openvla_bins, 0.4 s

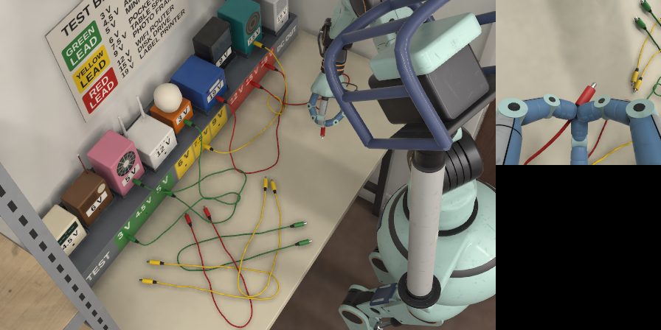R 200 -104 1788, -11 91 40, -97 -2 -23, 2, tips 0 -11 132, 7 4 130, -7 6 133. Base. Camera 1541, -7 -53 -84

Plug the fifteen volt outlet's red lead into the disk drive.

127 89 127 128 159 174 0 128 128 128 127 128 128 128 128 128 128 128 128
